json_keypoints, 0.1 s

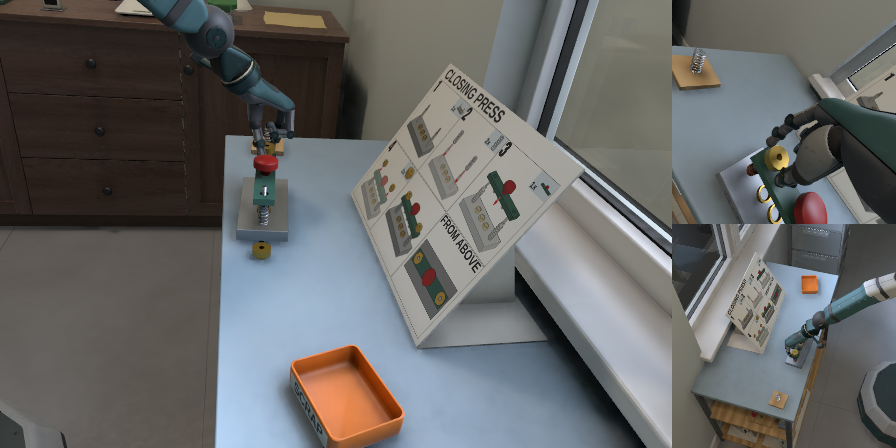R 696 -4 96, 0 0 -100, 100 -3 0, 10, tips -2 27 125, 31 60 126, 7 45 74. Camera 287 -837 502, 49 71 -51, 85 -51 10
{"arm": {"points": [696.3, -4.0, 216.0, 681.0, -3.6, 96.0, 711.3, -4.5, 96.0], "thumb": [-1.7, 26.9, 124.8], "index": [31.5, 59.9, 126.0], "middle": [7.0, 44.5, 74.2]}}

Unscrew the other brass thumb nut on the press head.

{"arm": {"points": [696.2, -3.7, 216.1, 676.4, -3.2, 96.1, 715.9, -4.4, 96.0], "thumb": [6.9, 19.4, 124.8], "index": [23.2, 66.5, 126.0], "middle": [7.0, 44.1, 73.7]}}
